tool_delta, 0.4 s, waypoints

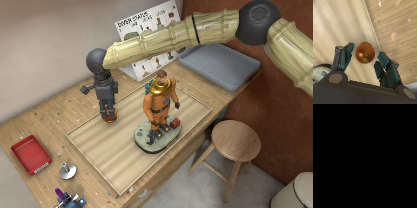R -175 658 593, 0 100 0, -11 0 99, 68. Base. Camera 725, 2 73 69, 100 -3 0

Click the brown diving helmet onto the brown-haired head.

R500501524500500500500 B500500500
